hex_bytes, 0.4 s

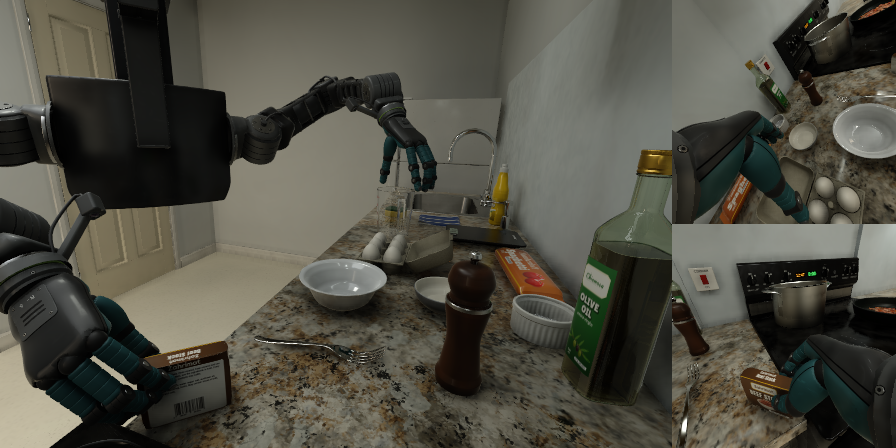R -176 236 270, 56 78 26, 49 -6 -87, 19, tips 16 28 124, 21 62 126, 4 61 125, -13 59 122. L 141 84 676, 0 100 0, -51 0 86, 96, tips 15 12 123, 21 -106 124, 4 -106 125, -13 -107 122. Base. Camera 293, 1 26 97, 100 -2 0

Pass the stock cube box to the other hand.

8BF81275E800800800F5B80080080080080080080080080080080080092076A7B98298EA7E448A80271080F7FE8E58118018EC8008018F0801800800800
